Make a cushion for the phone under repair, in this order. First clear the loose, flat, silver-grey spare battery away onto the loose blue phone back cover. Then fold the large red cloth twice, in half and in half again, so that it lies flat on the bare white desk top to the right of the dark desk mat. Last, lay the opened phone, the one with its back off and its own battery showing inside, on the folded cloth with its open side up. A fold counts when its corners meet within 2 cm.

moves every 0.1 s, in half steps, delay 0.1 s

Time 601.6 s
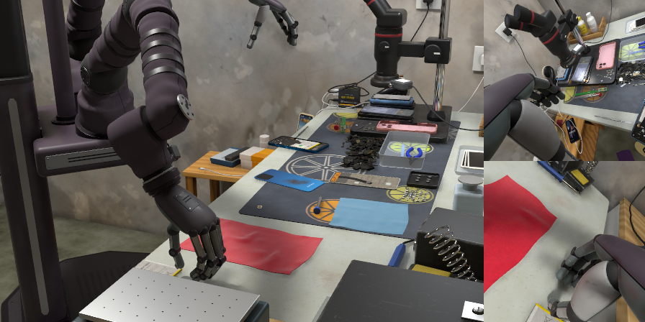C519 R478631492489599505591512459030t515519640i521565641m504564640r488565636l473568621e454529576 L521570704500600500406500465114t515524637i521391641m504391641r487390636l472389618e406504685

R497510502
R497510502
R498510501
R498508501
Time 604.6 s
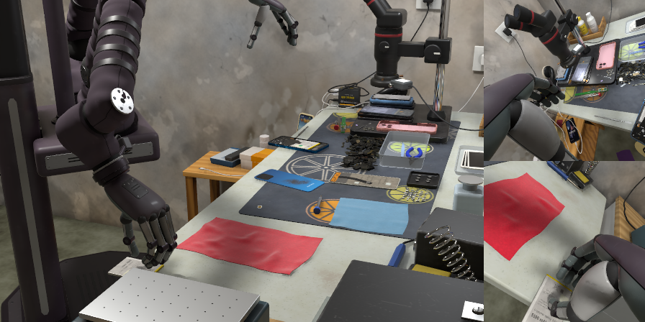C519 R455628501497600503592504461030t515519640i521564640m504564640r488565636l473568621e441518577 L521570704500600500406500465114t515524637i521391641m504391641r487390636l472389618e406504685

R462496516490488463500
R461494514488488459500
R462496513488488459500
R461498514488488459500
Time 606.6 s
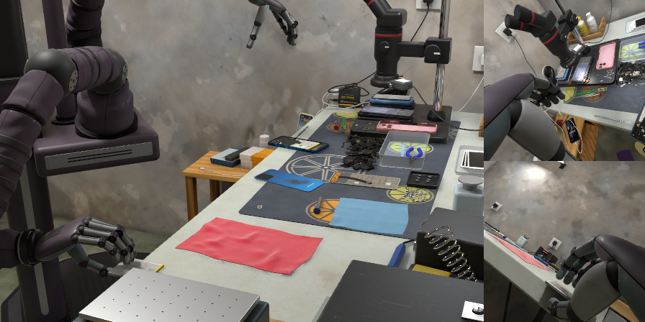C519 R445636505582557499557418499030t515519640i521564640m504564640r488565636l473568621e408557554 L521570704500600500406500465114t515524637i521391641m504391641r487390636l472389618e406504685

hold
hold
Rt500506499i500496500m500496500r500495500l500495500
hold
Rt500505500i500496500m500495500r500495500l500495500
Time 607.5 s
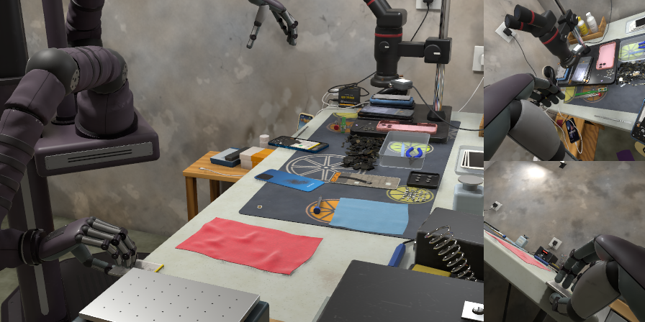C519 R446636505582557498557418499013t515528639i521556640m504555640r487555636l473558621e408557554 L521570704500600500406500465114t515524637i521391641m504391641r487390636l472389618e406504685

Rt500504500i500496500m500495500r500495500l500495500
Rt500504500i500496500m500495500r500495500l500495500
Rt500499500i500495500m500500499r500495500l500495500
Ri500495500m500500499l500496500
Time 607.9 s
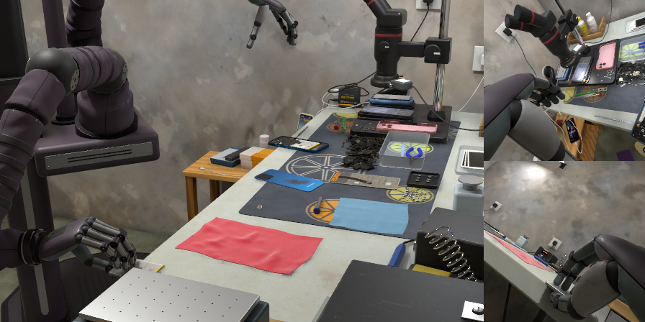C519 R446635505582557498557418499008t515529640i521551641m504552641r487549636l473551621e408557554 L521570704500600500406500465114t515524637i521391641m504391641r487390636l472389618e406504685

Rt500503499i500500499m500499499r500499500
Rt500511497i499497498m500497499r500498499
Rt501518495i499494496m500495498r501497499
Rt502521494i499491496m500494498r501496498
hold
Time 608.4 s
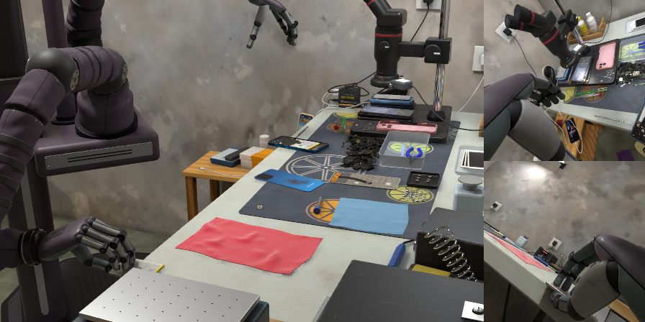C519 R446635505582557498557418499006t515530639i521550640m504552640r487549637l473549621e408557554 L521570704500600500406500465114t515524637i521391641m504391641r487390636l472389618e406504685

R501500502t501517495i499490496m501493497r501495498
R501488502
R501472502
R506458505
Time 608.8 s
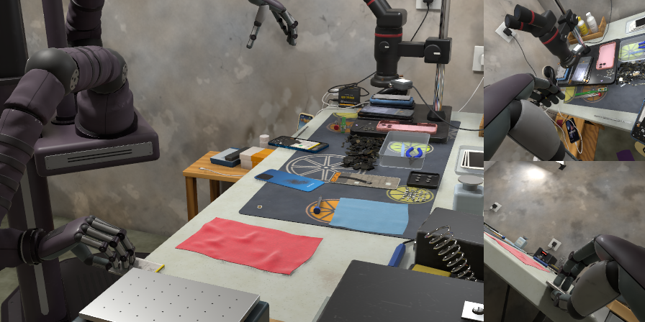C519 R446634505582557498557418499003t515533639i521551640m505551640r488548636l473549621e409555554 L521570704500600500406500465114t515524637i521391641m504391641r487390636l472389618e406504685

R515450511501500504500
R538440522501500504500t501515495i499489496m500494498l500499500
R560434535500500507500
R576436553500500507500i499487494l500499500
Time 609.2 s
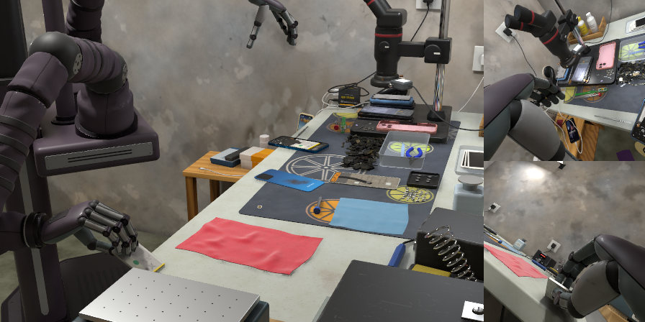C519 R449627506581558498558419499000t516535638i521551640m505549639r488546635l473549621e411547556 L521570704500600500406500465114t515524637i521391641m504391641r487390636l472389618e406504685

R583446568500500507500
R582464584
R580480595500500503500
R576492600
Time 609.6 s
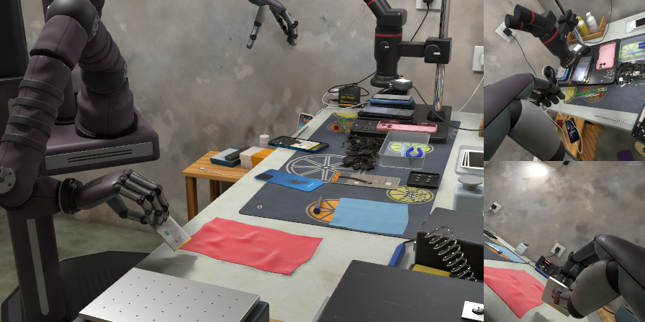C519 R465617520579562498562421498000t516535638i521550641m505548640r488546635l473548621e422528565 L521570704500600500406500465114t515524637i521391641m504391641r487390636l472389618e406504685

R575496602501502502500
R575496602
R575496602
R576496603498500501500
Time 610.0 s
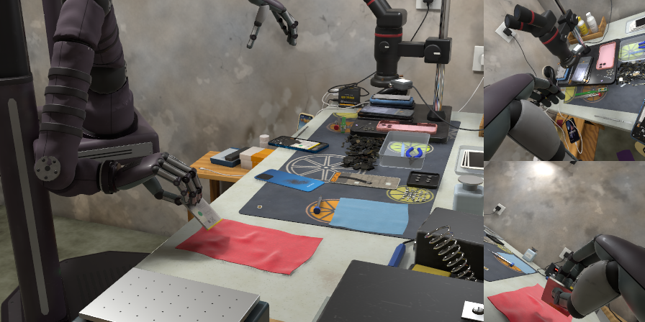C519 R477616536578563497562422497000t516535638i521550641m505548640r488546635l473548621e426522570 L521570704500600500406500465114t515524637i521391641m504391641r487390636l472389618e406504685

R573496603
R573496603
R573496603501502502500
R575496602
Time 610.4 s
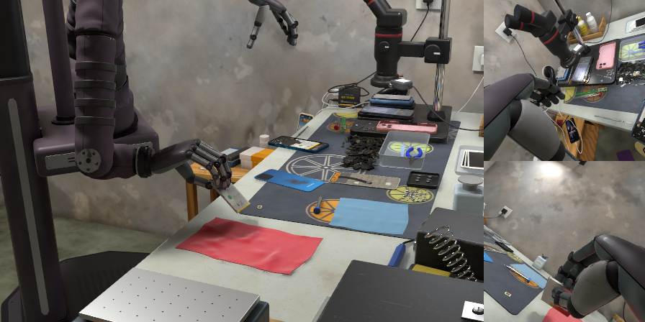C519 R493616556578563496563422497000t516535638i521550641m505548640r488546635l473548621e432515577 L521570704500600500406500465114t515524637i521391641m504391641r487390636l472389618e406504685

R571496599
R559498583
R545498564500500500500
R535498551t500513496m500495497e543496521
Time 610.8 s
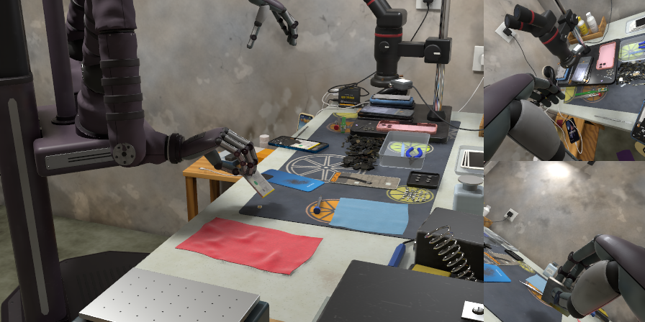C519 R505616573577564495564423496000t516535638i521550641m505548640r488546635l473548621e436513580 L521570704500600500406500465114t515524637i521391641m504391641r487390636l472389618e406504685

R533496548e562496534
R537498550500500500500e576496543
R539498553500502500500e574496547
R539498556e572498551
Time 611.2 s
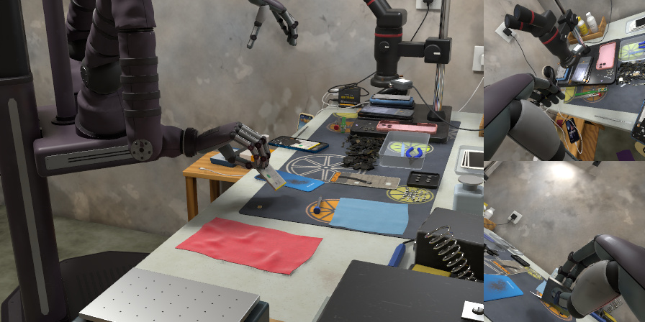C519 R512616582577564495564423496000t516535638i521550640m504548640r488546635l473548621e448512587 L521570704500600500406500465114t515524637i521391641m504391641r487390636l472389618e406504685

R541500559498502501500e569498553
R545502564498504501500e572502561
R548508572e576508566
R546512573500506500500e575514569
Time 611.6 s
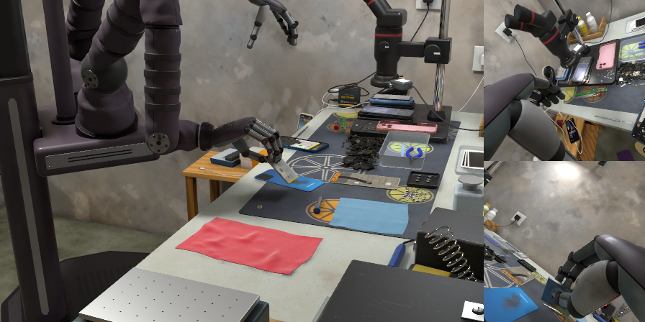C519 R520617592576564494564424495000t516535638i521550640m504548640r488546635l473548621e461513598 L521570704500600500406500465114t515524637i521391641m504391641r487390636l472389618e406504685

R544516570500506500500e569518566
R538516562500506500500e557518557
R531514549499506498500e544518547
R517506530e526512528
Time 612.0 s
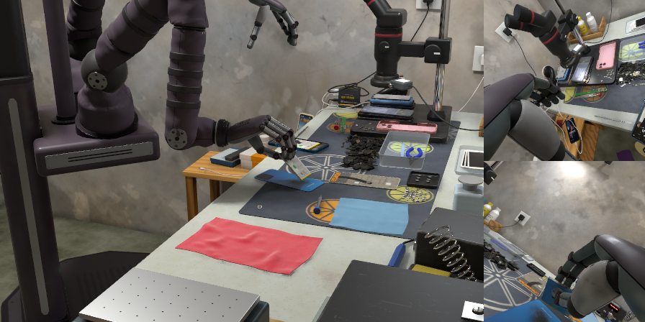C519 R528620604576565491564424492000t516535638i521550640m504548640r488546635l473548621e472516609 L522570704500600500406500465114t515524637i521391641m504391641r487390636l472389618e406504684

hold
hold
hold
R498498501
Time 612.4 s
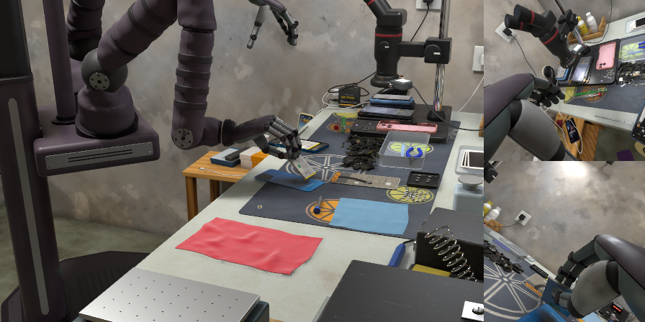C519 R530621607576564490564423492000t516535638i521550640m504548640r488546635l473548621e473516610 L522570704500600500406500465114t515524637i521391641m504391641r487390636l472389618e406504685

R497500500t499511497i499491496m500495497r500499500
R489506495500498500500t498507498i499492496m500496497
R484514492500496500500t498505499i499494497
R484520492t499504499m500497498
R489524495t499504499i499495498m500498499
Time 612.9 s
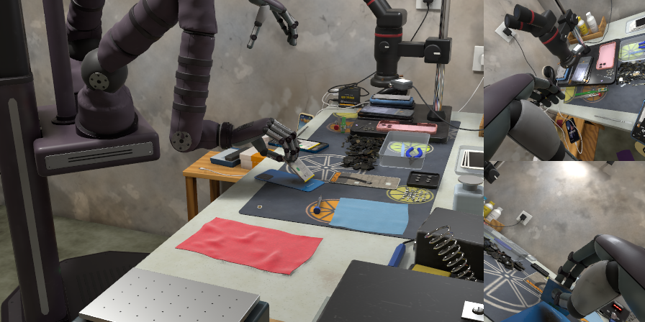C519 R528623606576564491564423493000t516534639i521550640m504547639r488545636l473548621e475519609 L522570704500600500406500465114t515524637i521391641m504391641r487390636l472389618e406504685

R490526500t499504499
R490526503t499504499m500499499
R487526502t499504499
R488524501
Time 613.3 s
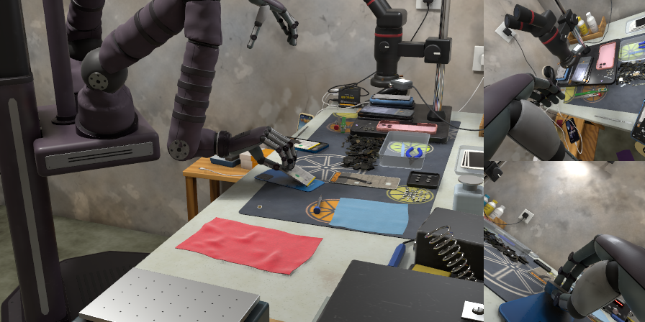C519 R527628606576564491564423493001t515532639i521549640m504548639r488545636l473548621e479523609 L522570704500600500406500465114t515524637i521391641m504391641r487390636l472389618e406504685

R491516502i500497499
Rm500499500
Ri500498499
Rm500499501
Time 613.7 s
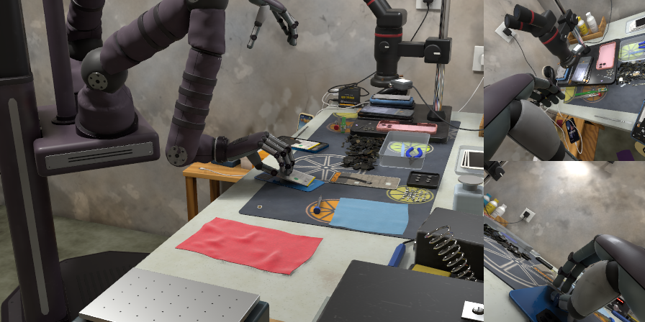C519 R526631606576564491564423493003t515531640i521549640m504549639r488545636l473548621e482527608 L522570704500600500406500465114t515524637i521391641m504391641r487390636l472389618e406504685

Rm500499500
hold
Rt500505499
Rt500503500i500499500m500499500
R496496501t500499500i500501500m500501500r500501500
R488494501t500498500i500503500m500503500r500503500l500503500
R480492503t500496499i500505500m500505500r500505500l500505500
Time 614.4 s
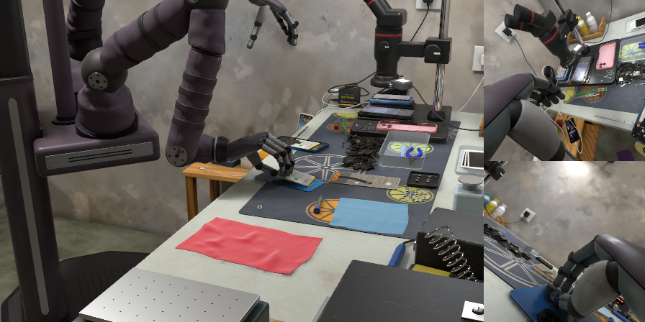C519 R525631606576564491564423493005t515529640i521550640m504549639r488546636l473548621e482527608 L522570704500600500406500465114t515524637i521391641m504391641r487390636l472389618e406504685

R472494503t500488499i500513500m500513500r500515500l500516500
R466496505t500486499i500514500m500514501
R465490506500498503500t500487499r500510500
R465482506499496506500t500488500i500504501r500508500l500508500
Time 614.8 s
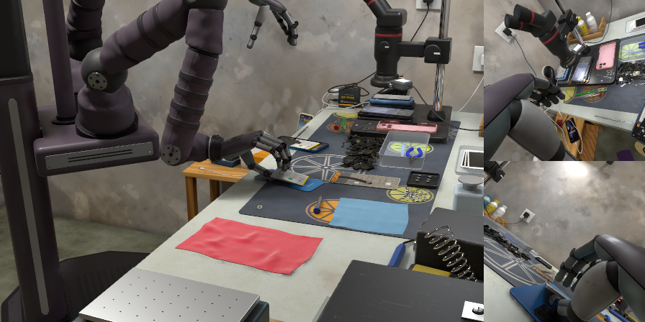C519 R521630606576564491564423493027t515522638i521564640m504564640r488560636l473563621e481527607 L522570704500600500406500465114t515524637i521391641m504391641r487390636l472389618e406504685

R470464493501490512500t500489501
R471450474501484522500t500492501m500501500
R469448441501482529500t500502501
R464462410500484534500t500506501
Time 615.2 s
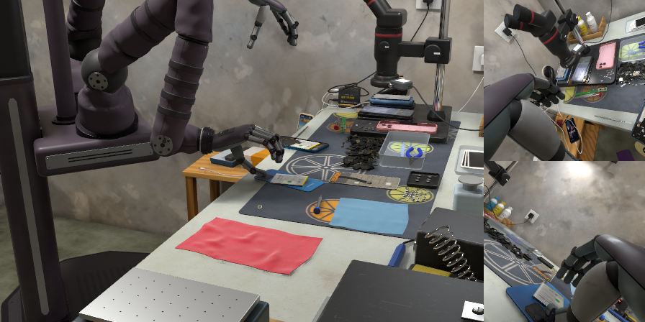C519 R516625605572569496569428496041t515510639i521566641m504566640r488567636l473570621e473518607 L522570704500600500406500465114t515524637i521391641m504391641r487390636l472389618e406504685

R460476385499486536500t500507500
R460482378497488537500
R460484375497488537500
R460484375497488537500
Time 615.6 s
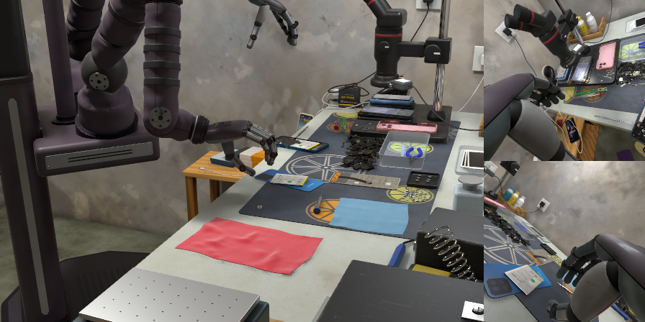C519 R509620587556583502583444504035t515517640i521566641m504566640r488567636l473570621e454504605 L521570704500600500406500465114t515524637i521391641m504391641r487390636l472389618e406504685

R460488375496490535500e504502499
R462494377496490535500
R464502380496490535500
R464510380496492535500
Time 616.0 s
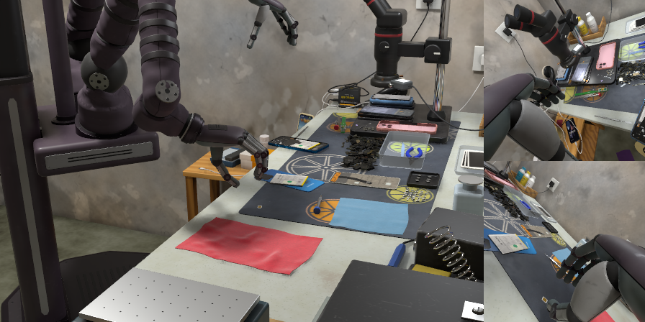C519 R500619561533594504594467512034t515517639i521566641m504566640r488567636l473570621e455505604 L521570704500600500406500465114t515524637i521391641m504391641r487390636l472389618e406504685

R465516382495494534500
R466520386494494532500
R471520403495494526500
R476516423495496521500e540560470
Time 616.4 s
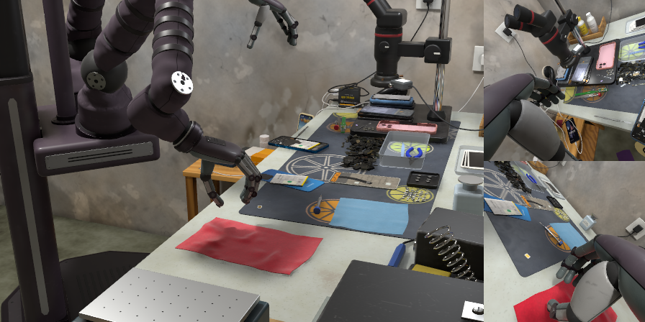C519 R493623539512599502598487517034t515517639i521566641m504566640r488567636l473570621e466516598 L522570704500600500406500465114t515524637i521391641m504391641r487390636l472389618e406504685

R484510452497498512500
R492504479498500507500
hold
hold
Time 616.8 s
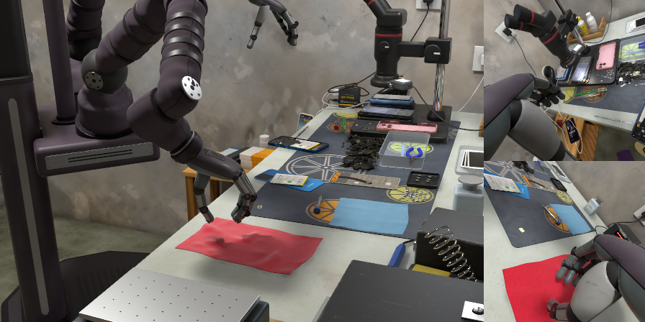C519 R490625531505600501598495518034t515517639i521566641m504566640r488567636l473570621e469521596 L522570704500600500406500465114t515524637i521391641m504391641r487390636l472389618e406504685

R498500501
R498512501
R498524501
R497530500
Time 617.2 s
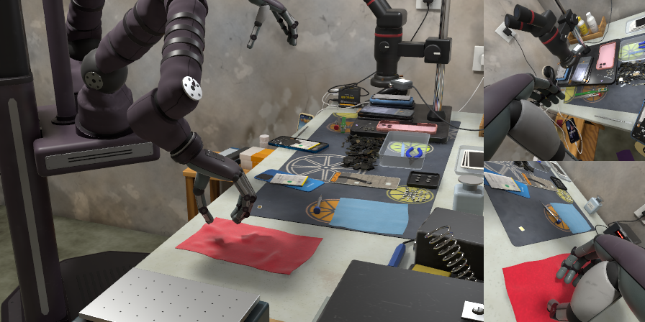C519 R490626531504600501598496518034t515517639i521566641m504566640r488567636l473570621e469522595 L522570704500600500406500465114t515524637i521391641m504391641r487390636l472389618e406504685

R498530501
R498526501
R497522502
R498514501
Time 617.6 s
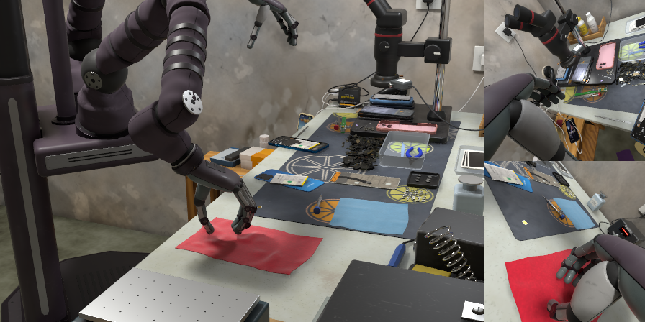C519 R490632531504600501598496518034t515517639i521566641m504566640r488567636l473570621e471525593 L522570704500600500406500465114t515524637i521391641m504391641r487390636l472389618e406504685

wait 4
Rt499501500
hold
R495500504
R487500512500498500500
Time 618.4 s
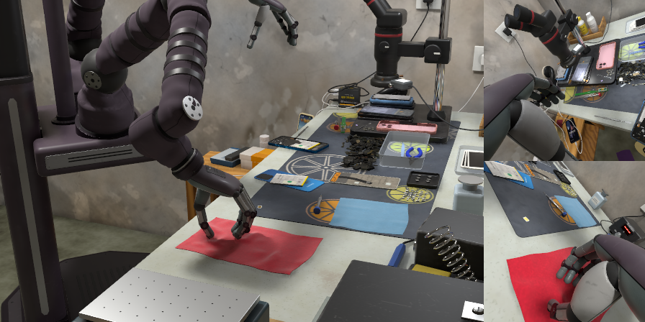C519 R490633531504600501598496518034t515517639i521566641m504566640r488567636l473570621e471526593 L521570704500600500406500465114t515524637i521391641m504391641r487390636l472389618e406504685

R475500521500496500500
R467500529
R462500533500496500500t501499501
R459500535502496499500
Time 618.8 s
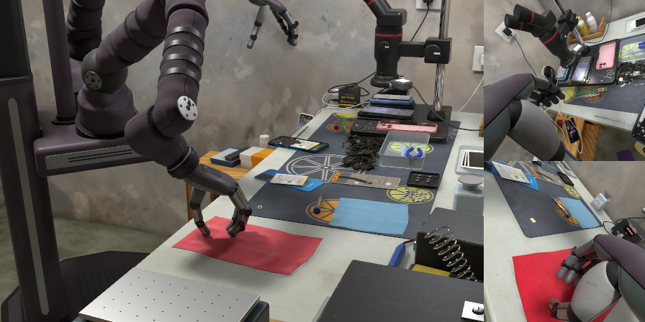C519 R486633534504600501598496520032t514519639i521566641m504566640r488567636l473570621e469523594 L522570704500600500406500465114t515524637i521391641m504391641r487390636l472389618e406504685

R459502535502494499500t501498501
R460502534t502497501
R465502530500496500500
R475502521t502496501
